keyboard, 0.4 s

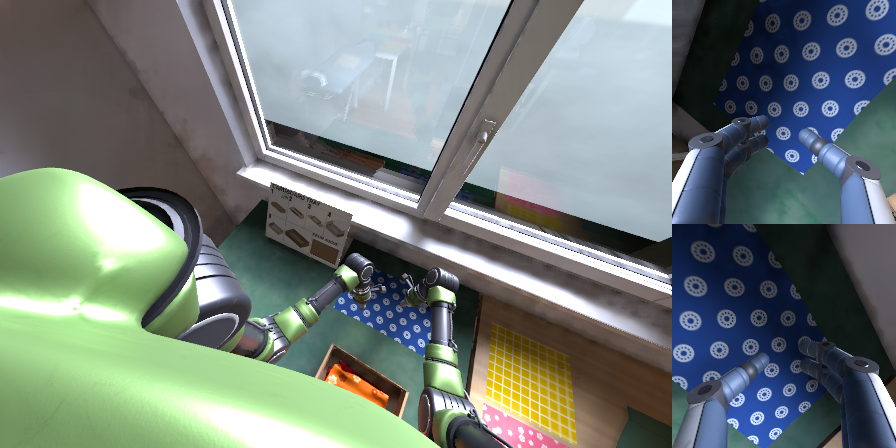R 304 915 266, 15 96 24, 83 -25 49, 32, tips 0 -25 145, 12 24 147, -12 24 146. L 105 907 280, 13 96 26, 4 25 -97, 32, tips 0 25 145, 12 -24 146, -12 -24 146. Base. Camera 1010, 0 83 56, 100 0 0

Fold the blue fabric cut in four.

R> a2 f17 w23 k2 e14 j4 L> d18 f14 s34 k4 q15 x1
